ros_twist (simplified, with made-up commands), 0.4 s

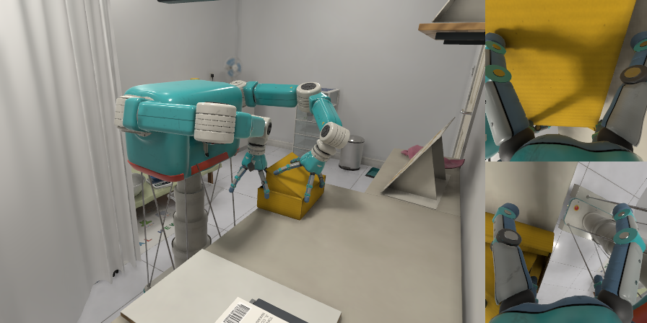R 308 -20 877, -6 -4 -100, -92 39 4, 126, tips 0 -83 117, 83 0 117, 0 83 117, -85 0 116. L 432 80 893, -50 -1 -87, 60 71 -36, 126, tips 0 96 107, 94 0 109, 0 -94 109, -94 0 110. Base. Camera 804 -855 1327, -51 79 -34, 84 55 2

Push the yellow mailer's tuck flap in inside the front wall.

right_twist: {linear: {x: -0.015, y: 0.007, z: 0.017}, angular: {x: -0.17, y: 0.12, z: -0.21}}
right_gripper: {position: 0.126}
right_thumb: {thumb_x: 0.000, thumb_y: 0.000, thumb_z: 0.000}
right_index: {index_x: 0.000, index_y: 0.000, index_z: 0.000}
right_middle: {middle_x: 0.000, middle_y: 0.000, middle_z: 0.000}
right_ring: {ring_x: 0.004, ring_y: 0.000, ring_z: 0.005}
left_twist: {linear: {x: 0.000, y: 0.000, z: 0.000}, angular: {x: 0.00, y: 0.00, z: 0.00}}
left_gripper: {position: 0.126}
left_thumb: {thumb_x: 0.000, thumb_y: 0.000, thumb_z: 0.000}
left_index: {index_x: 0.003, index_y: 0.000, index_z: -0.003}
left_middle: {middle_x: 0.000, middle_y: -0.004, middle_z: -0.003}
left_ring: {ring_x: 0.000, ring_y: 0.000, ring_z: 0.000}
cmd_vel: {linear: {x: 0.000, y: 0.000}, angular: {z: 0.000}}
